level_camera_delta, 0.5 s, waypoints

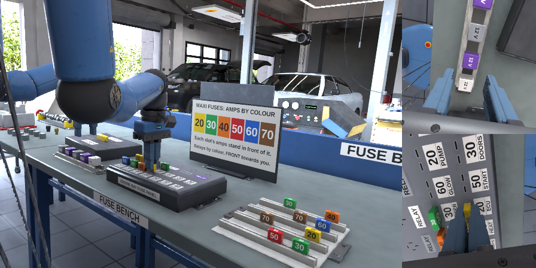R -125 236 809, 0 100 0, -65 0 -76, 8. L -382 192 1004, 0 100 0, 65 0 76, 44. Base. Camera 1176, 1 18 98, 100 -5 0

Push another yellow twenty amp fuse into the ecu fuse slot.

R500522500500500501492 B499501500
